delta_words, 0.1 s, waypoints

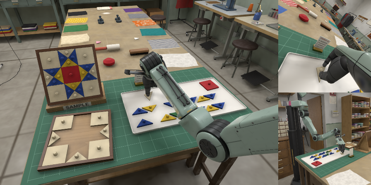R 49 544 688, 0 100 0, 19 0 98, 10, tips 20 36 149, 21 77 150, 8 52 90, -14 49 80. Base. Camera 583, 0 63 78, 100 0 0

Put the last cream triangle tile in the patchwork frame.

R down 8 away 1 ccw 1 close 5t500504500i501496500m500500500r500500500 B500500500
